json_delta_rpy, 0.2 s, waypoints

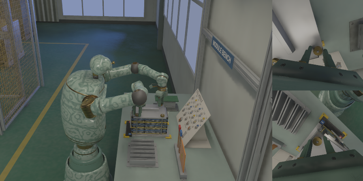R 386 -27 184, 0 -1 -100, -75 66 -1, 38. L 575 125 185, 0 0 -100, 55 84 0, 38. Base. Camera 288 -1688 1155, 5 90 -43, 100 -4 2

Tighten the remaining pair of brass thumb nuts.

{"right": {"position": {"x": 0.1, "y": -0.1, "z": -0.2}, "rotation": {"roll": -0.1, "pitch": 0.0, "yaw": -0.3}}, "left": {"position": {"x": -0.1, "y": 0.0, "z": -0.1}, "rotation": {"roll": 0.0, "pitch": 0.0, "yaw": 0.2}}, "base": {"forward": 0.0, "left": -0.2, "turn_left": 0.0}}
